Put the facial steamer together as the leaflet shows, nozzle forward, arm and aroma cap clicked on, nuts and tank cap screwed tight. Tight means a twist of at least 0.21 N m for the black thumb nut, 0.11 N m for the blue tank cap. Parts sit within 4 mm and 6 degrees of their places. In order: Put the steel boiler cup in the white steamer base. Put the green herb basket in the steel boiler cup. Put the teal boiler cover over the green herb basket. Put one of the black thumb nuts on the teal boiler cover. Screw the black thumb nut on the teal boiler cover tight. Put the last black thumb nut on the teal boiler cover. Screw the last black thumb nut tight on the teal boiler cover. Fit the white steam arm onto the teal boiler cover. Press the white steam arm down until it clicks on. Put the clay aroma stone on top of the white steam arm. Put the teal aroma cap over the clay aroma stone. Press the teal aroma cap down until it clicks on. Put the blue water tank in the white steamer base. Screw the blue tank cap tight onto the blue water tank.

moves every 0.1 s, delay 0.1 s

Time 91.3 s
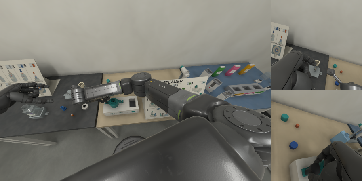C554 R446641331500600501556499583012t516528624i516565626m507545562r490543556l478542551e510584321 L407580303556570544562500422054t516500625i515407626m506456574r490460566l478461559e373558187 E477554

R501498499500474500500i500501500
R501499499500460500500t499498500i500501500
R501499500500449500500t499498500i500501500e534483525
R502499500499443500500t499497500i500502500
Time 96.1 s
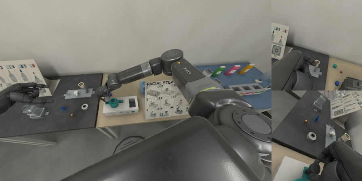C554 R446641331500600500401500515010t514529624i515565625m507544564r490541557l478541552e544568339 L407581303556570544562500422054t516500625i515407626m506456574r490460566l478461559e373557187 E477554

R501498500500539500500
R501498500500539500500i506468485r499501499l500501499e482520492
R501498499500539500500
R501498499501540500500
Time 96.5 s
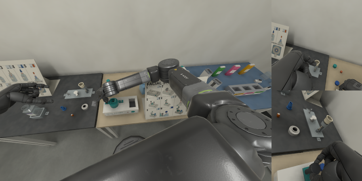C554 R446641331500600500422500563010t514529624i515565625m507545563r490542556l478542551e541577336 L407580303556570544562500422054t516500625i515407626m506456574r490460566l478461559e373557187 E477554

R501498500500539500500e470514487
R501498500500539500500
R501498499500539499500
R501498499500539499500e467512483
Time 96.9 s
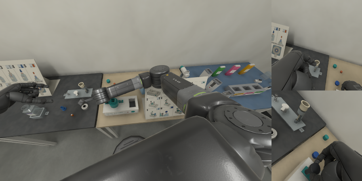C554 R446641331499600500466500594010t514529624i515565625m507545563r490543556l478542551e531584331 L407580303556570544562500422054t516500625i515407626m506456574r490460566l478461559e373557187 E477554

R501498499500538500500
R502498499500538500500e469507482
R502498499500538499500e467497484
R502498499500534499500e470489489
